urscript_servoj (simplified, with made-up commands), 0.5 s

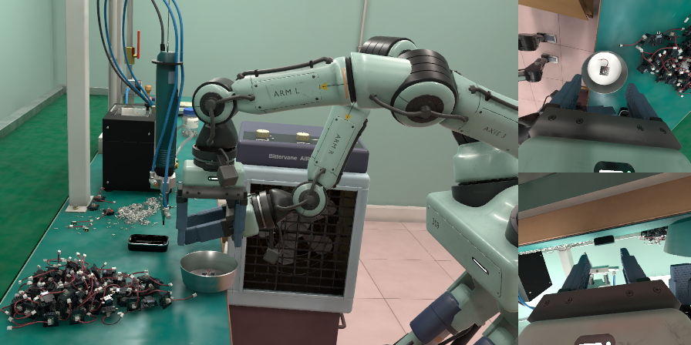R joints -38 64 -21 92 -141 51 160, 561 24 42, 95 -7 -31, 7 100 0, 56. L joints -3 55 12 47 -32 75 -74, 531 147 80, 0 0 -100, 100 1 0, 80. Torso joints 271. Camera 567 1010 451, -12 -95 -28, -99 10 7
right: servoj([-0.6621, 1.1209, -0.3747, 1.6109, -2.4545, 0.8929, 2.7952])
right: rq_move(103)
left: servoj([-0.0519, 0.9566, 0.2134, 0.8125, -0.5614, 1.3157, -1.2979])
left: rq_move(38)
set_torso([0.271])

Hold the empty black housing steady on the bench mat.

right: servoj([-0.5828, 1.2934, -0.4061, 1.3677, -2.5161, 0.9161, 2.8442])
left: servoj([-0.0517, 0.9575, 0.2133, 0.8121, -0.5613, 1.3157, -1.2977])
